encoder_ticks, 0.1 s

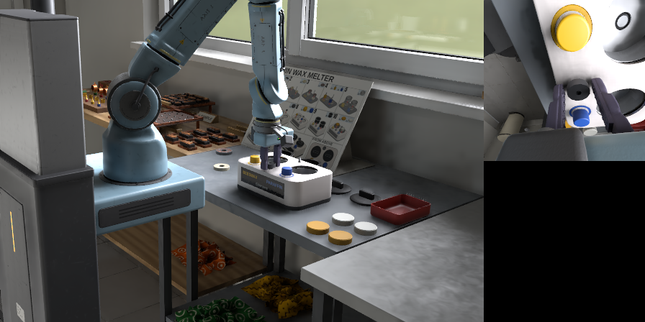R joints 26 34 14 139 -46 13 -68, 388 -83 94, 0 0 -100, 100 5 0, 34. Torso joints 510. Base. Camera -598 -1191 556, 61 74 -29, 78 -63 2
2348,2432,2212,3626,1523,2197,1269,34,510,0,0,2048

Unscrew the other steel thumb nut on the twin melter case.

2281,2426,2150,3628,1672,2170,1492,34,510,0,0,2048
